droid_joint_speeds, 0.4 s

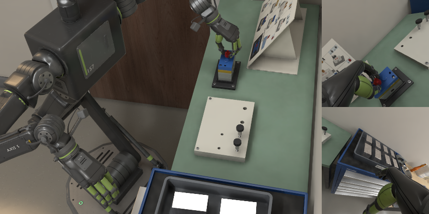R joints 13 83 10 125 76 -82 34, 401 -374 204, 0 0 -100, 100 0 0, 96, tips 15 -12 123, 21 106 124, 4 106 125, -13 107 122, -28 104 102. L joints 106 92 -109 132 56 -66 58, 394 364 109, 1 1 -100, -99 -17 -1, 14, tips 15 -32 124, 24 -61 125, 6 -61 125, -10 -43 56, -22 -42 51. Torso joints 418. Base. Camera 1031 -796 1302, -44 51 -74, 82 57 -10

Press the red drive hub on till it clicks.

[0.00, 0.00, 0.00, 0.00, 0.00, 0.00, 0.00, 0.00, 0.000, 0.000, 0.000, 0.000, 0.000, 0.000, 0.000, 0.000, 0.000, 0.000, 0.000, 0.000, 0.000, 0.000, 0.000, 0.00, 0.00, 0.00, 0.00, 0.00, 0.00, 0.00, 0.70, 0.000, 0.021, 0.001, 0.000, -0.019, 0.000, 0.000, -0.019, 0.000, 0.000, 0.003, 0.011, -0.001, 0.002, 0.007, 0.000, 0.000, 0.000, 0.000]
